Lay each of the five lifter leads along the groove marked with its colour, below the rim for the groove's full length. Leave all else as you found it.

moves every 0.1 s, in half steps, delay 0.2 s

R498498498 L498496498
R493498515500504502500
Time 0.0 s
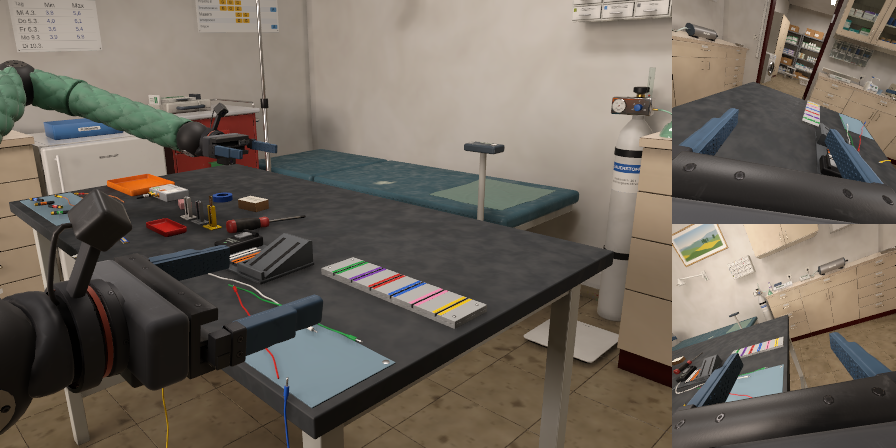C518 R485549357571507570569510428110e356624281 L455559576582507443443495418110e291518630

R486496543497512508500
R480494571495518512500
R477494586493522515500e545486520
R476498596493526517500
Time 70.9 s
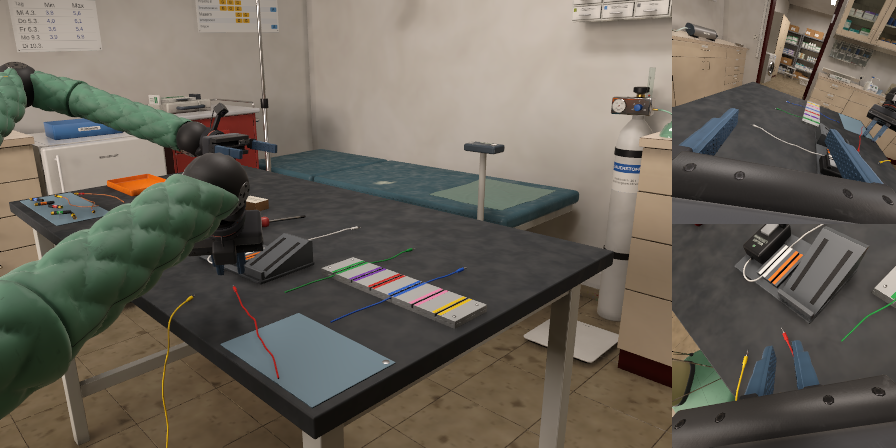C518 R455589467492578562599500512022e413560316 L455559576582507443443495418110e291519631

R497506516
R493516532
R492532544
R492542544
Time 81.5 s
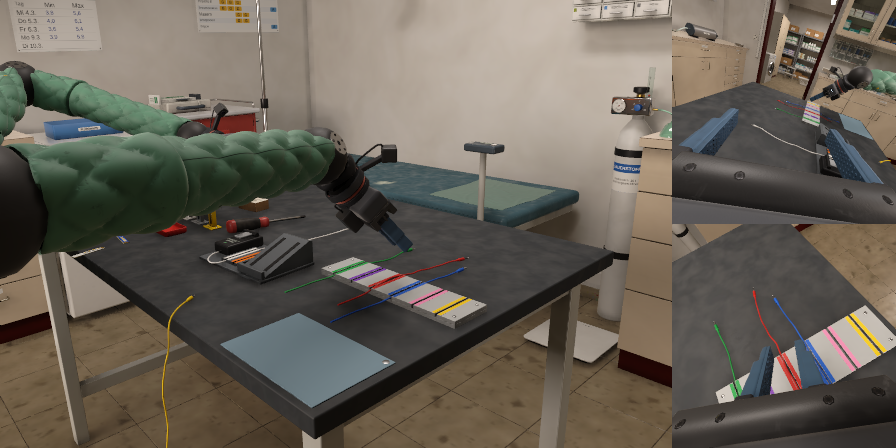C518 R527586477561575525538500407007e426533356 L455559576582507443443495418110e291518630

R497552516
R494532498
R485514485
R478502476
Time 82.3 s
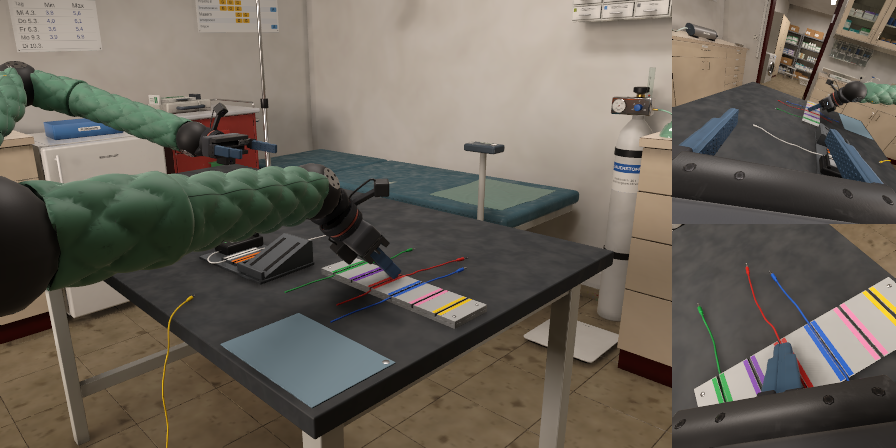C518 R523597476562575525538500407000e426538353 L455559576582507443443495418110e290518630

R476498472
R476498472
R478498472
R476498474
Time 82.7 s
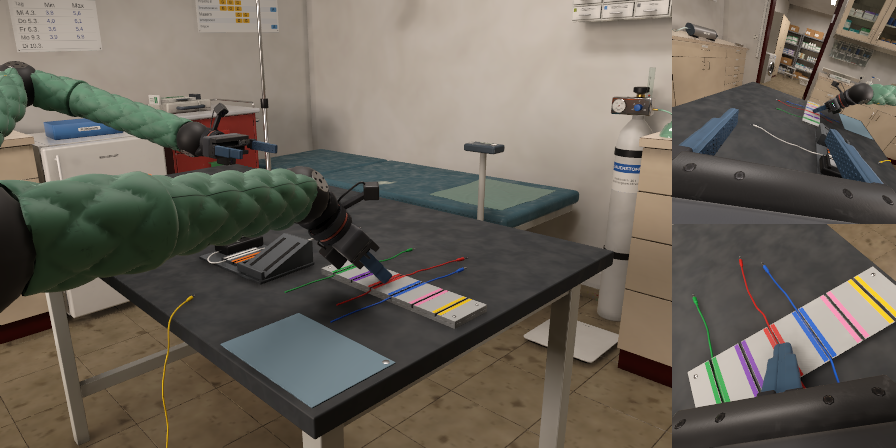C518 R518597471562574525538500407000e424537346 L455559576582507443443495418110e291518630

R476500474
R478500476
R485494483
R489486489500502502500
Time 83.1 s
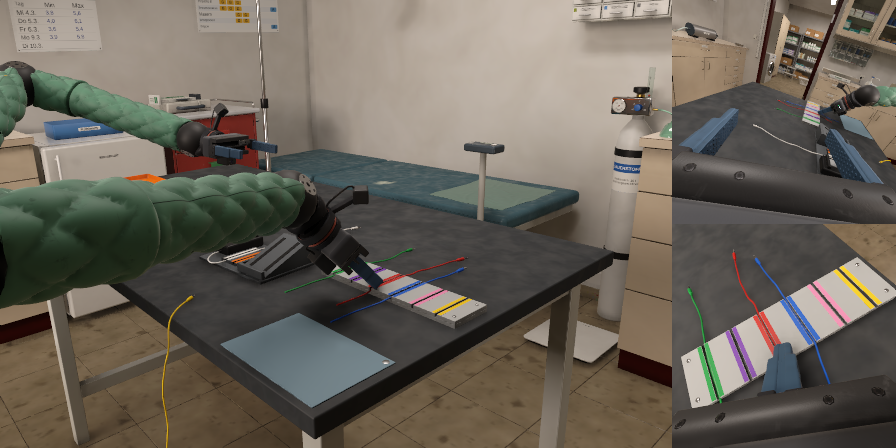C518 R514597466562574525538500407000e422536341 L455559576582507443443495418110e291518630

R488476503500512500500
R483472517500524498500e508474543
R478480524498534496500e513478559
R476488524498538496500e516486570
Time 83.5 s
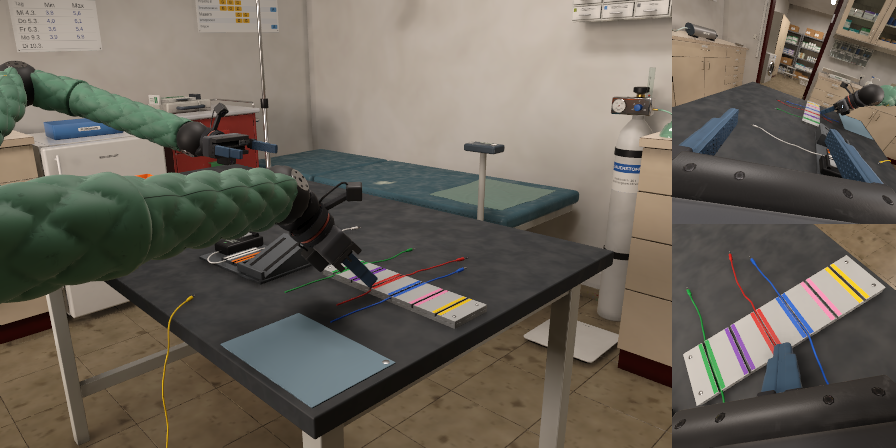C518 R512594466564574520530500405000e422533342 L455559576582507443443495418110e291518630

R476494524498540496500e516494572
R478492522500540496500e514490573
R478494522500540496500e514494577
R476494522498538496500
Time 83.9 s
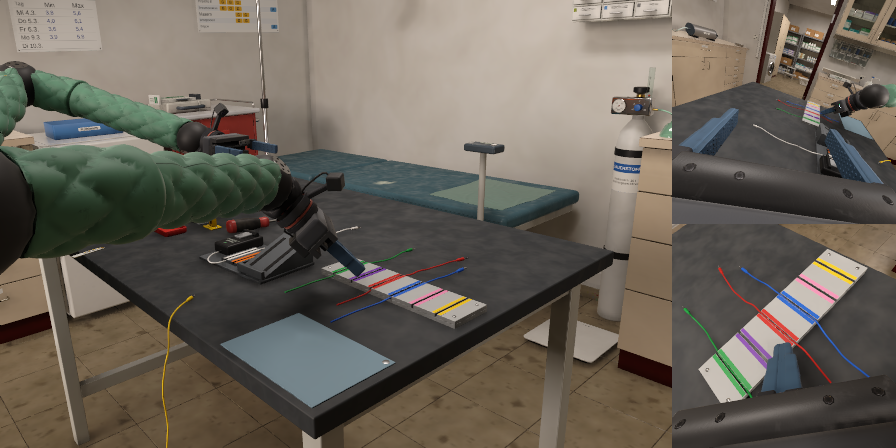C518 R508593471569573503506499400000e424530351 L455559576582507443443495418110e291518630

R476496522498538498500
R476494524498540496500
R476494522498540496500
R474494522498538496500
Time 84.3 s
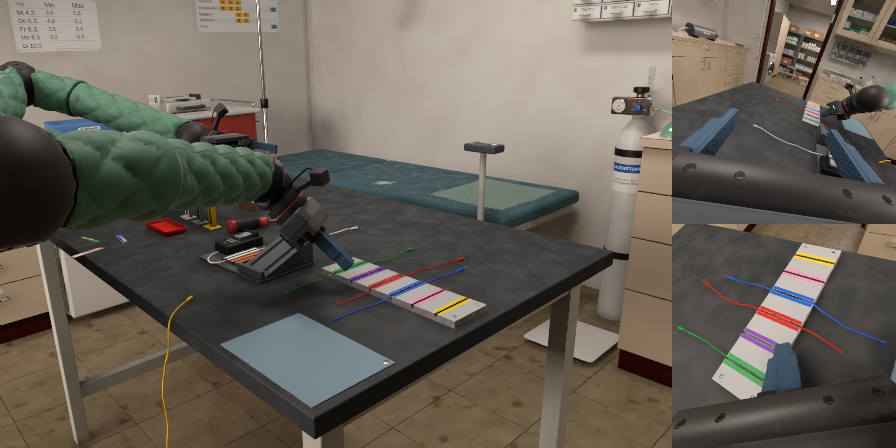C518 R503592476568571481474499403000e427528369 L455559576582507443443495418110e291518630

R476494522498538496500
R476494524498540496500
R474494524500540496500
R474496522500540496500
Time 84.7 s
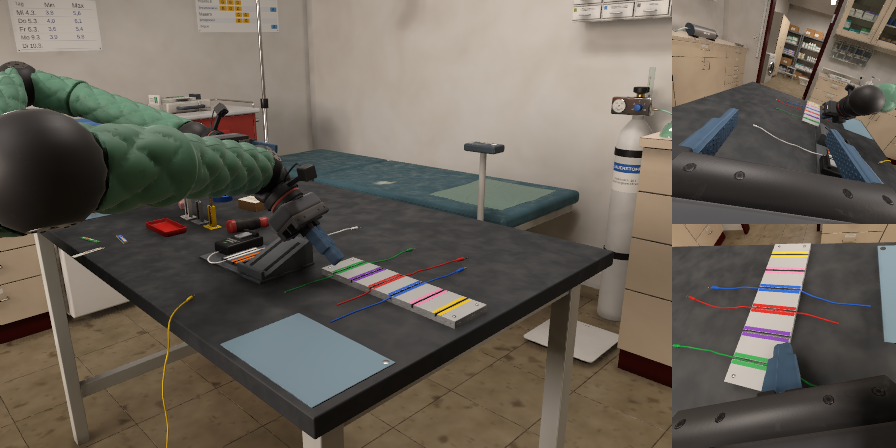C518 R499592482562569462448499414000e428529384 L455559576582507443443495418110e291518630

R474496522498538498500e495514582
R476494522498534498500e491502582
R485494515500520498500e493498560
R494496503500508498500
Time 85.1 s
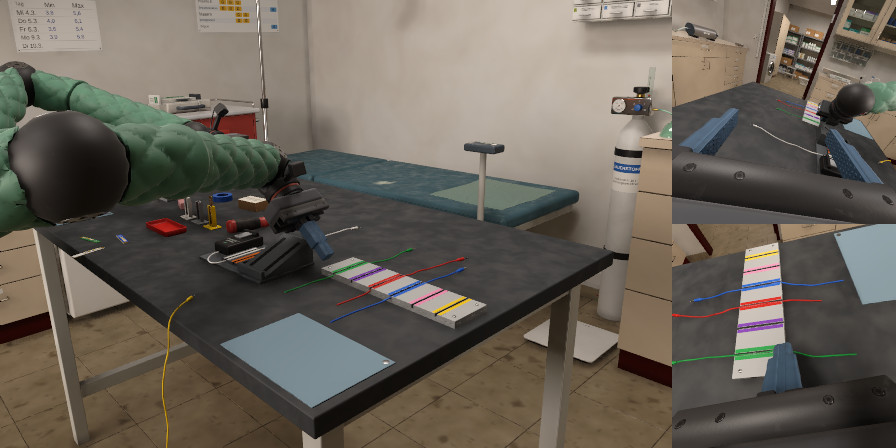C518 R494592487550567446427500432000e427530398 L455559576582507443443495418110e291518630

hold
R498496496
hold
hold
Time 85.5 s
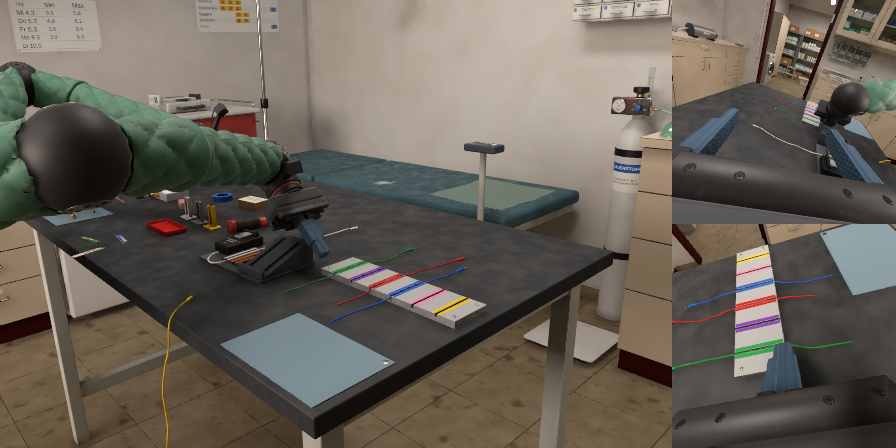C518 R493592487549567444425500434000e427529400 L455559576582507443443495418110e291518630

hold
R500496498
hold
hold
hold
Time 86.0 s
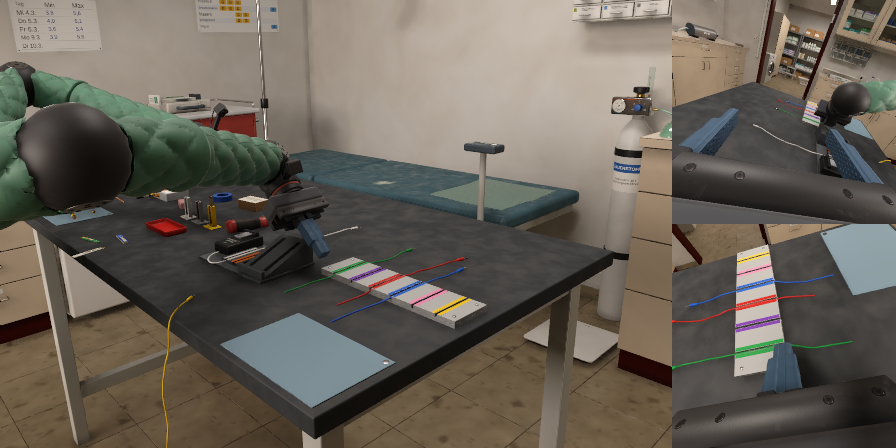C518 R493591488549567444425500434000e427529400 L455559576582507443443495418110e291518630

R519498490502500500523
R542502479502500502500
R567504467504500504500
R582506461506500504500
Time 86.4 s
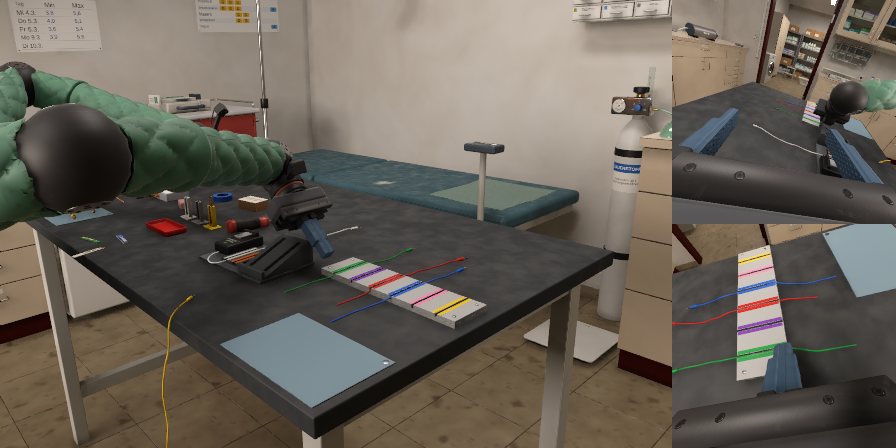C518 R498592486549568444425500434012e427530399 L455559576582507443443495418110e291518630

R588506459506500504500
R586506461506498502500
R573502466504498502500
R556502473
